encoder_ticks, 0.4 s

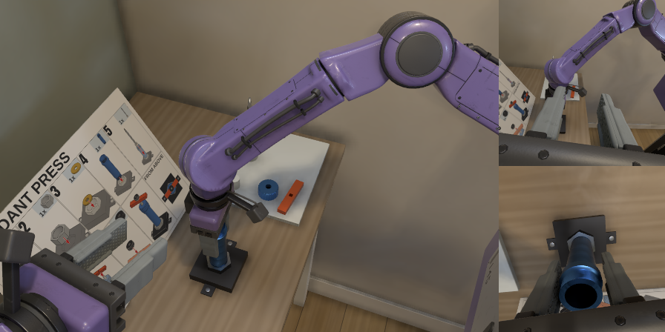R joints 121 -5 33 74 -14 -64 47, 556 -27 110, 0 0 -100, -21 98 0, 49. L joints 158 50 20 94 45 -86 112, 495 198 440, 0 -95 -31, -100 0 0, 42. Torso joints 770. Base. Camera 256 383 871, 32 -58 -74, -88 -48 -1
3421,1994,2422,2889,1885,1315,2585,49,3850,2620,2276,3113,2561,1065,3324,42,770,0,0,2048

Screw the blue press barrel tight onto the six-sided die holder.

3346,2085,2564,2888,1709,1231,1997,49,3850,2620,2276,3112,2562,1064,3324,42,769,0,0,2048
